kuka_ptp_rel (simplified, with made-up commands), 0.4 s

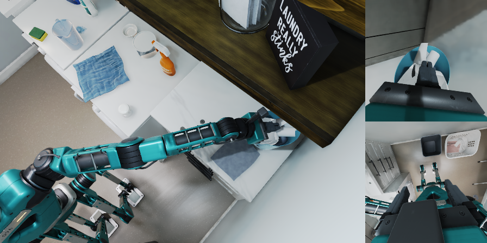R joints 160 -3 -125 58 -15 108 -131, 347 11 452, 0 0 -100, 0 -100 0, 94. L joints 110 40 134 28 40 25 -10, 540 810 195, 51 67 -54, 79 -61 0, 2. Torso joints 136. Camera 536 469 1030, -30 18 -94, 76 64 -12

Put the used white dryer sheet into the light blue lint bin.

R: PTP_REL {A1 0.03, A2 0.06, A3 0.00, A4 0.20, A5 0.00, A6 -0.14, A7 0.03}
L: PTP_REL {A1 -3.57, A2 -0.40, A3 -6.69, A4 -0.90, A5 12.38, A6 8.06, A7 -5.41}
L: GRIP(0.0)
